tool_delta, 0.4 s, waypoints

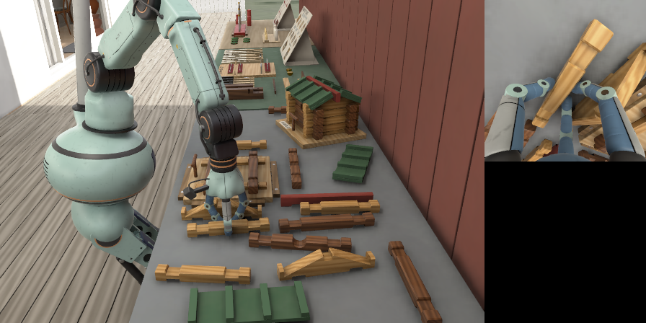R -61 584 879, 0 100 0, -7 0 100, 24, tips 0 -26 147, 13 11 145, -14 11 145. Base. Camera 604, -2 43 90, 100 5 0

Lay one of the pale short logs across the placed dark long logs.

R500500491500500500485t500510496i500492498m499493500 B499500500
